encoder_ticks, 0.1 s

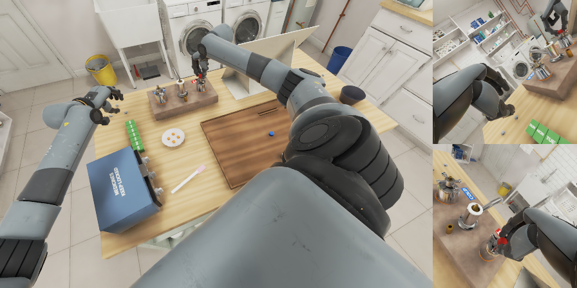R joints 38 59 -31 70 64 -52 7, 698 -456 134, 1 1 -100, 100 6 1, 13, tips 17 33 123, 25 63 125, 6 61 125, -13 41 58. L joints 51 14 -42 65 48 -29 -5, 745 -79 148, 33 -33 -89, -62 63 -46, 32, tips 17 -23 124, 26 -71 125, 6 -71 124, -15 -71 121. Torso joints 772. Base. Head -40 57. Camera 105 -46 634, 42 -36 -83, -65 -76 0
2480,2718,1691,2849,2773,1454,2124,13,17,33,123,25,63,125,6,61,125,-13,41,58,2625,2209,1568,2785,2597,1714,1990,32,17,-23,124,26,-71,125,6,-71,124,-15,-71,121,772,0,0,2048,1590,2691

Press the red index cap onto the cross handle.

2477,2720,1693,2853,2773,1454,2126,12,17,32,123,25,64,125,6,62,125,-13,41,59,2623,2210,1568,2787,2595,1713,1991,32,17,-22,124,26,-71,125,6,-70,125,-15,-71,121,772,0,0,2048,1590,2691
